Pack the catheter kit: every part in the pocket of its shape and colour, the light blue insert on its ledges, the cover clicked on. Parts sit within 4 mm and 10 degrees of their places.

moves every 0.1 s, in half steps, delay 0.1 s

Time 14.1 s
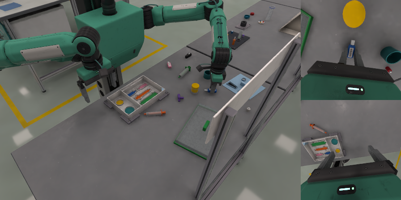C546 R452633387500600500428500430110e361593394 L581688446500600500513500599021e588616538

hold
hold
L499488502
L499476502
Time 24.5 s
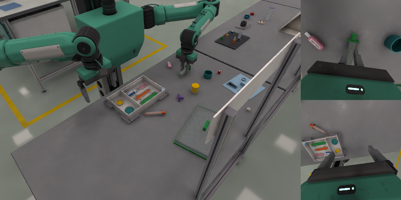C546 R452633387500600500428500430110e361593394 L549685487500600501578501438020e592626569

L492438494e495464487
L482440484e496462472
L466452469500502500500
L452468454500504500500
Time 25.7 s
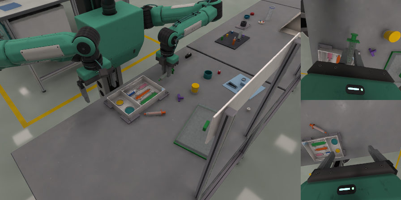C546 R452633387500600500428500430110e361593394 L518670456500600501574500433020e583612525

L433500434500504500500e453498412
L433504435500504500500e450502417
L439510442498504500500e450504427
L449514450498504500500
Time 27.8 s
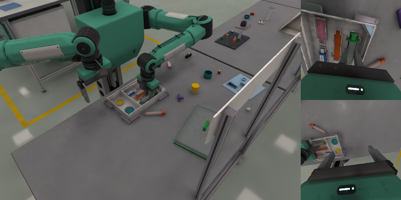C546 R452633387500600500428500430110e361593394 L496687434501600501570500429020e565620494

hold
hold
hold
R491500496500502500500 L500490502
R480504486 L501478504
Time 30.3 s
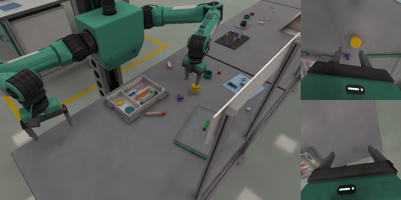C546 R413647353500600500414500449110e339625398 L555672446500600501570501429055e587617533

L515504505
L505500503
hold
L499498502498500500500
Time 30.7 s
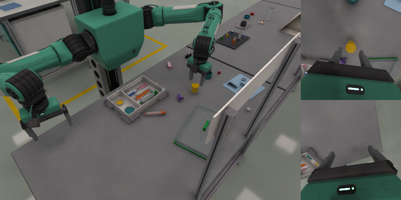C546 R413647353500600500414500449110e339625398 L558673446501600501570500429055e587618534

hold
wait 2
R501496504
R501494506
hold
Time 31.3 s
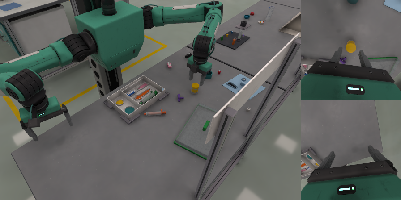C546 R413646353500600500414500449110e339625398 L558673446500600500570500429055e588618534

hold
hold
L500506502
L500512502
L500520502
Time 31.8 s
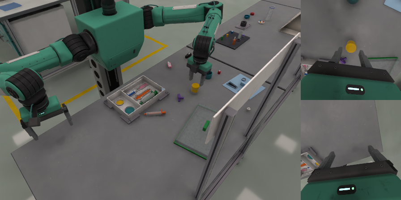C546 R413646353500600500414500449110e339625398 L558674446500600500570500429055e588619534

L500524502
L499522502
L499514502500500500497
L500510502
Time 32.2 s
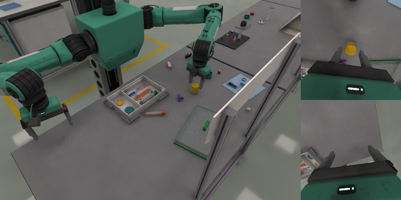C546 R413646353500600500414500449110e339625398 L558679446500600500570500429055e588621534

L500508502500500500497
hold
L500500502500500500497
hold
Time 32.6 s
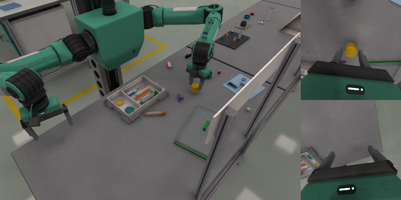C546 R413646353500600500414500449110e339625398 L558680446500600501570500429046e588622534

L499498504500500500497
hold
L500498502500500500497
hold
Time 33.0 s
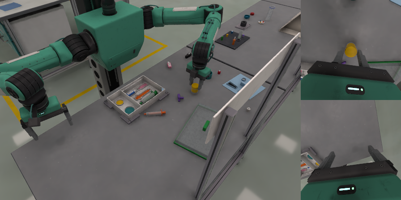C546 R413646353500600500414500449110e339625398 L558680446500600501570500429043e588622534

L500500502500500500497
hold
L499500504498500500497
hold
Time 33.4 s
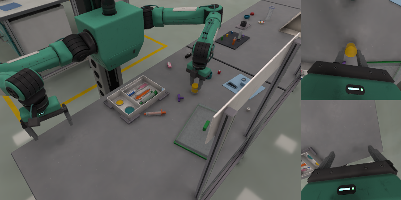C546 R413646353500600500414500449110e339625398 L558680446500600501570500429038e588622534

L500500502
hold
hold
hold
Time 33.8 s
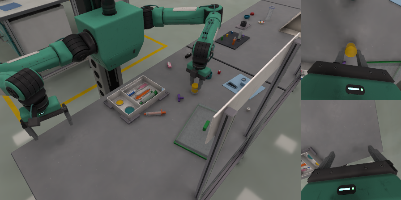C546 R413646353500600500414500449110e339625398 L558680446500600500570500429037e588622534

L499490502
L499478502
L500458502500500498500
L499442502e496472499
L488436501e492464494
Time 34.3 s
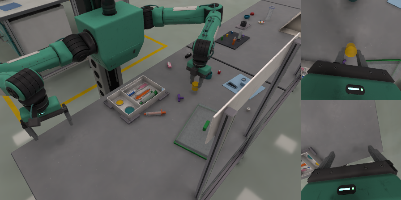C546 R413646353500600500414500449110e339625398 L558676446501600500570500429037e588620534

L473438498
L453452493
L432470489
L415486487
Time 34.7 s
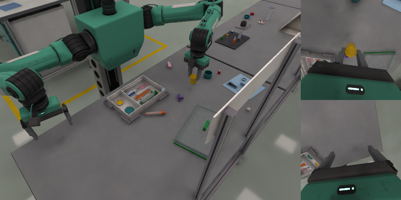C546 R413646353500600500414500449110e339624398 L552663445501600500570500429037e586613531

L404494486e475486446
L402498484e470484441
L400500484e467488438
L399498483e465490438
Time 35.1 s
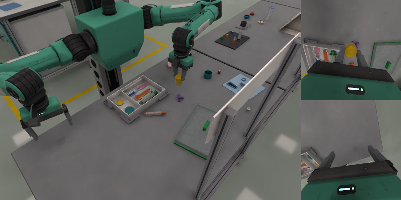C546 R413646353500600500414500449110e339625398 L532662441501600500570499429037e580610520

L401498482e458490434
L402498484e456492436
L400498484e452492435
L400500484e446492435
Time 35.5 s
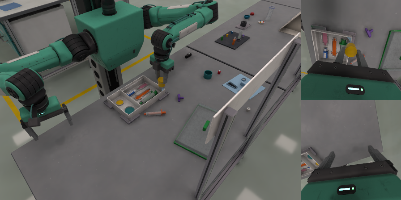C546 R413646353500600500414500449110e339624398 L508662436501600500570499429037e569606503

L399500483e442492436
L402498484e438494438
L402498484e435494441
L402502484e431498442
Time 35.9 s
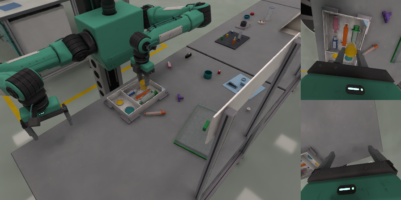C546 R413646353500600500414500449110e339624398 L488662433501600500570499429037e559605493

L402504484e429502445
L410510484e433504452
L423514487e439506459
L445514492e456508471
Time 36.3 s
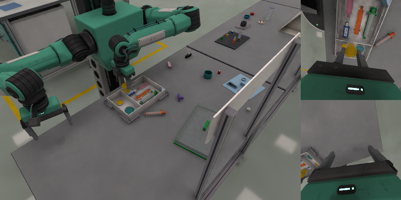C546 R413646353500600500414500449110e339624398 L467663428501600500570499429037e543604481

L467512498e473508482
L485506499
hold
hold
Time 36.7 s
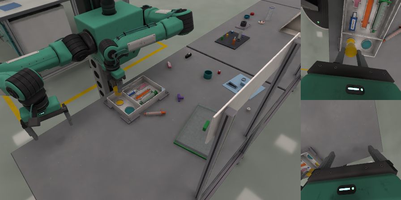C546 R413646353500600500414500449110e339624398 L459666427501600500570499429037e537605477

hold
hold
L500510502500500502500
L499524502
L500536502
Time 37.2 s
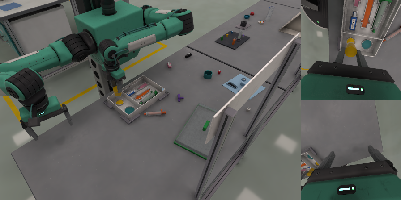C546 R413646353500600500414500449110e339624398 L459667427500600500570500429037e537606476

L500544502
L500540502
L499530504
L499518504
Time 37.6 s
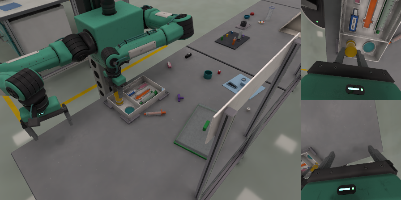C546 R413646353500600500414500449110e339624398 L459676427500600500570500429037e537611475

L500510502
L500506502
L500502502500500500508
hold
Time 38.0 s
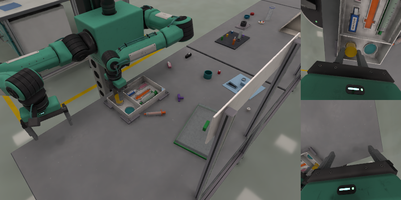C546 R413646353500600500414500449110e339624398 L459679427500600500570500429037e537613475

hold
hold
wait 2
R507498513500502500460 L499488502e496490501
R517500527500502500460 L499472504
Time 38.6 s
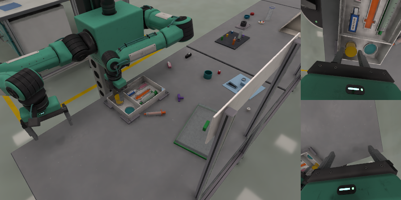C546 R413646353500600500414500449110e339624398 L459679427500600500570500429045e537613475

R531504546500502500460 L501450504
R546508563500504500460 L503432503
R555510577500506500468 L512416509
R561510586500506500500 L523408519e516454525
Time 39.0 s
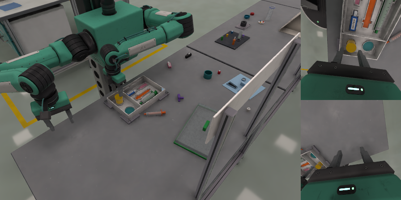C546 R419648362500600499413500451049e340623398 L459669427500600500570500429045e537607476

R564510590500506500500 L541412536e533454537
R565510592502508500500 L558422548e550464548
R565512592502508500500 L573444557e565478557
R566512589502506500500 L583464563e574490563
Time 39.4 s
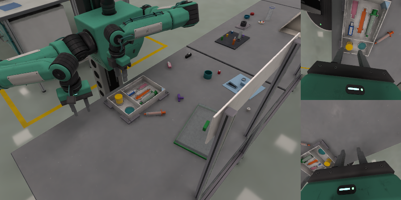C546 R435651383500600499410499456038e347615394 L469649435500600500570500429045e549597488

R566510589502506500500 L585482566e577502566
R564510590500508500500e560442484 L585496566e576508570
R564512590500508500500e568438484 L585500566e573512575
R564512590501506498500e577438486 L585500566e568514581
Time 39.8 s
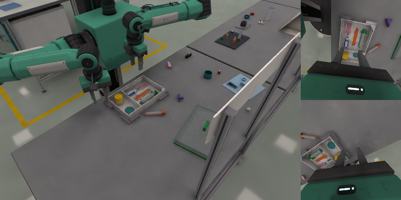C546 R449654401499600499408499461038e360602390 L488646449500600500570500429045e566598504

R566510589501506498500e587440488 L585498566
R564510590500506500500e597440492 L583498567
R566512589500508500500e606442496 L583498567
R567512591501508498500e612446503 L585500566
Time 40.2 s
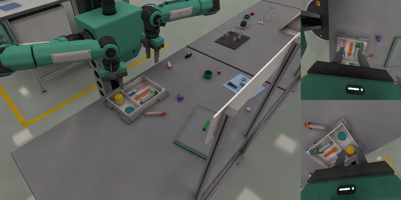C546 R463657420499600499406499465038e381589389 L507646463500600500570500429045e579602524

R566512589501506498500e615448510 L585500564
R564512590500506500500e621452519 L585500564500500498500
R566512589500506500500e623458525 L585498566
R568510589501506498500e620466531 L583498567
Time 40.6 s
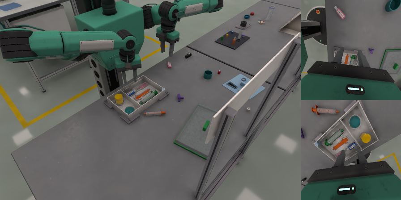C546 R476659437499600499405499470038e400580391 L523647475500600500570500429045e586606541

R566510589501508498500e620470540 L583498565
R564512588500508500500e618476546 L583498565
R566512587500506500500e615482553 L583498565
R566512587501506498500e608488557 L583498565
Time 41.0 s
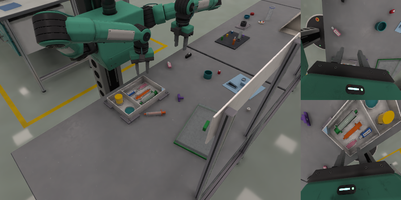C546 R492663458499600499403499475038e432572403 L544646491500600500570500429045e590614571

R564512588501506498500e602492560 L583498563
R562512588500506498500e598498565 L583498563
R564512588500506498500e592504569 L583498565
R563514586501508498500e586508570 L581498563
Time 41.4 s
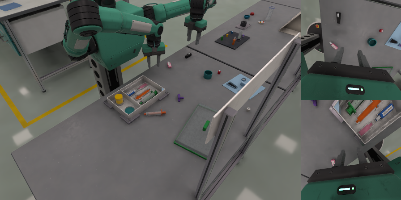C546 R506665477499600499402499480038e454571417 L563647505500600500570500429045e587621592

R561516586502508500500e582512571 L573496557
R561518584500506500500 L562498547
R555522575500506498500 L545498535
R546524565 L527498520
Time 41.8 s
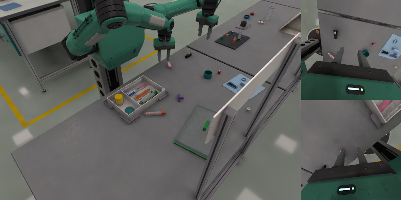C546 R519669494499600499401499485038e468573430 L577647516500600500570500429045e584624602

R534520548501504498500 L510496508
R521516530
R509508512
L496498501
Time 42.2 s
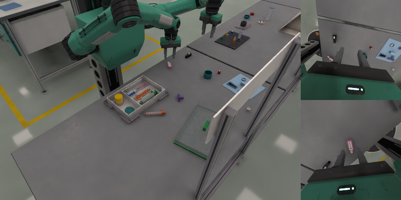C546 R527674505499600499401499488038e477577440 L582647519500600500570500429045e583625605

L496498501
R496498501
hold
hold
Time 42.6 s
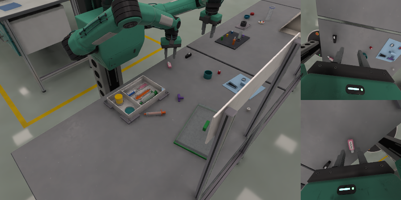C546 R528674505500600500401500488038e477577440 L581646519500600500570500429045e583625605

R496498499 L496498499
R495500497
L496498499
L496498499
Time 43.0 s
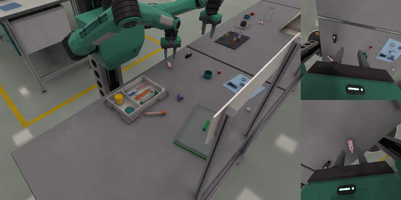C546 R527674505500600500401500487038e477577440 L581647519500600500570500429045e583625605

hold
hold
R496510501
R496524501e508506508
R496536499
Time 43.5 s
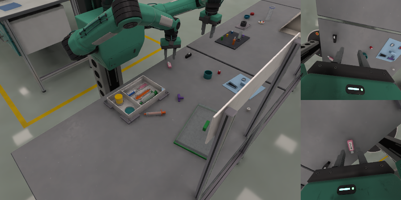C546 R527677505500600500401500487038e478578440 L581647518500600500570500429045e583625604

R498542500
R498540500
R498530500500500498497
R496518499500500498496
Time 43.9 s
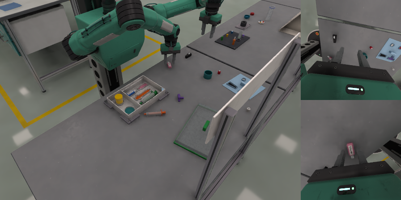C546 R527685505500600499401500487035e481581442 L581647518500600500570500429045e583625604

R496508501500500500497
R498502500
R498500500500500500497
hold
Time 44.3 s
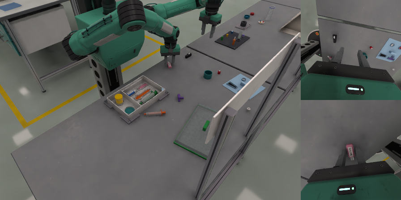C546 R527687505500600499401500487029e482582442 L581647518500600500570500429045e583625604

R498498499500500498497
hold
R498498500500500500497
hold
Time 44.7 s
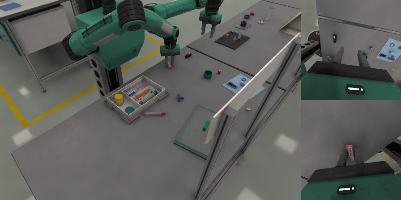C546 R527687505500600499401500487023e481582442 L581647518500600500570500429045e583625604

R498500500500500500497
hold
R498500499500500500497
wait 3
R498490500
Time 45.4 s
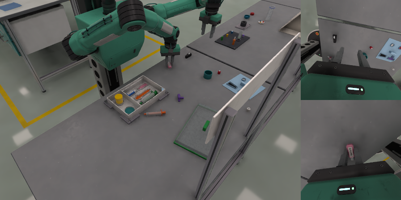C546 R527687505500600499401500487020e482582442 L581647519500600500570500429045e583625604

R498478500
R498460500
R496448499
R493442496500494500500
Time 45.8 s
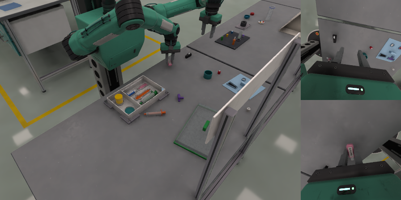C546 R527681505500600499401500487020e480580441 L581647518500600500570500429045e583625604

R489444488500484500500e475482479
R481456480500472500500e474488469
R473470471500462500500e477500456
R467486465502450500500e479512447
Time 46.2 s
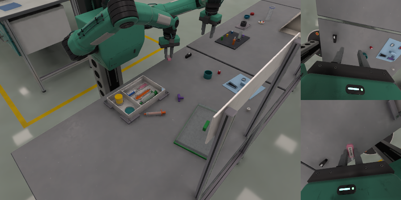C546 R525670502500600499404500472020e474576436 L581647519500600500570500429045e583625604

R464496459500444500500
R461498458500442500500
R462498460500442502500
R464498459500442502500e475522446
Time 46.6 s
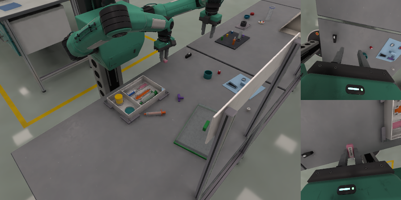C546 R516669492500600500427500431020e467580421 L581647518500600500570500429045e583625604

R463498457500442500500e470520450
R461498458500442500500e467522448
R461500458500442500500e468524450
R463498457500442500500
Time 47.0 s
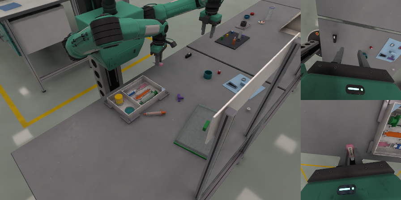C546 R509669484500600500459500409020e462583412 L581647518500600500570500429045e583625604

R462498460500444500500
R463498457500442500500
R461498458500442500500e459524458
R461498458500442500500e456520461
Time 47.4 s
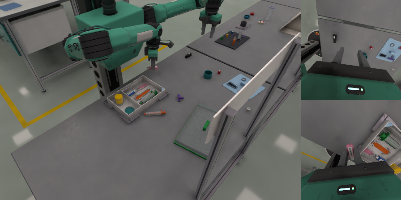C546 R502669474500600500502500400020e453589401 L581647518500600500570500429045e583625605

R462500460498442500500e455522459
R464502459500442500500e456528461
R466504459500442500500
R467506463500448500500
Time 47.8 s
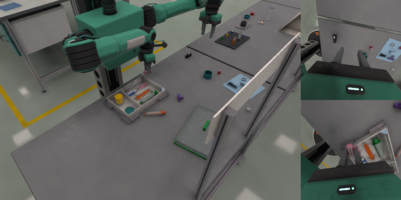C546 R494670465500600500544500410020e443594393 L581647518500600500570500429045e583625605

R470510468500456500500
R478510476498468500500
R486508485498480500500
R492504494500490500500
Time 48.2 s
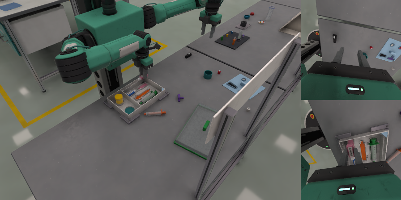C546 R489672459500600499568499427020e435600386 L581647518500600500570500429045e583625605

hold
R496500499
hold
hold
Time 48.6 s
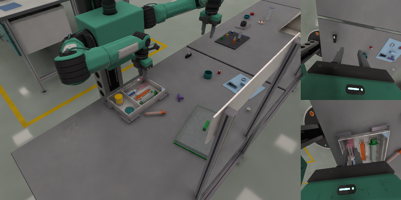C546 R488673458500600499570500429020e434601386 L581647518500600500570500429045e583625605

R498498500
R498504500500500498500e500498502
R498516500498500499500e504502499
R498530500e512514499
R498542500e513524495
